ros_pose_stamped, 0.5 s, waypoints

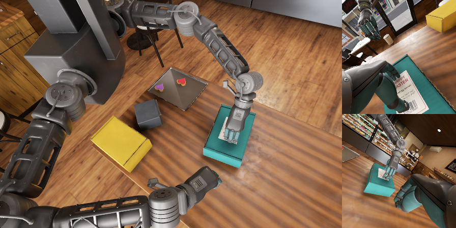R 488 -363 167, 19 19 -96, 64 72 27, 0, tips 14 42 123, 22 51 126, 4 50 125, -12 51 122. L 568 -117 93, 3 11 -99, 26 96 12, 69, tips 15 -5 124, 21 -89 125, 4 -89 124, -12 -89 122. Base. Camera 497 -547 839, -22 53 -82, 97 18 -14
right_pose: {position: {x: 0.4877, y: -0.3629, z: 0.1674}, orientation: {x: 0.354, y: 0.925, z: 0.124, w: 0.053}}
right_gripper: {position: 0.0000}
right_thumb: {thumb_x: 0.0141, thumb_y: 0.0418, thumb_z: 0.1234}
right_index: {index_x: 0.0217, index_y: 0.0509, index_z: 0.1255}
right_middle: {middle_x: 0.0044, middle_y: 0.0498, middle_z: 0.1248}
right_ring: {ring_x: -0.0125, ring_y: 0.0511, ring_z: 0.1220}
left_pose: {position: {x: 0.5680, y: -0.1170, z: 0.0929}, orientation: {x: 0.134, y: 0.989, z: 0.059, w: 0.009}}
left_gripper: {position: 0.0688}
left_thumb: {thumb_x: 0.0153, thumb_y: -0.0051, thumb_z: 0.1242}
left_index: {index_x: 0.0214, index_y: -0.0889, index_z: 0.1251}
left_middle: {middle_x: 0.0042, middle_y: -0.0889, middle_z: 0.1243}
left_ring: {ring_x: -0.0123, ring_y: -0.0888, ring_z: 0.1220}
base: {forward: 0.0000, left: 0.0000, turn_left: 0.000}

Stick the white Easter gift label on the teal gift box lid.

right_pose: {position: {x: 0.4873, y: -0.3627, z: 0.1672}, orientation: {x: 0.354, y: 0.925, z: 0.125, w: 0.052}}
right_thumb: {thumb_x: 0.0141, thumb_y: 0.0436, thumb_z: 0.1224}
right_index: {index_x: 0.0216, index_y: 0.0486, index_z: 0.1246}
right_middle: {middle_x: 0.0045, middle_y: 0.0488, middle_z: 0.1243}
left_pose: {position: {x: 0.5776, y: -0.0804, z: 0.1034}, orientation: {x: 0.133, y: 0.989, z: 0.067, w: 0.009}}
left_gripper: {position: 0.0685}
left_thumb: {thumb_x: 0.0154, thumb_y: -0.0044, thumb_z: 0.1243}
left_index: {index_x: 0.0207, index_y: -0.0882, index_z: 0.1252}
left_middle: {middle_x: 0.0037, middle_y: -0.0886, middle_z: 0.1252}
left_ring: {ring_x: -0.0123, ring_y: -0.0890, ring_z: 0.1221}
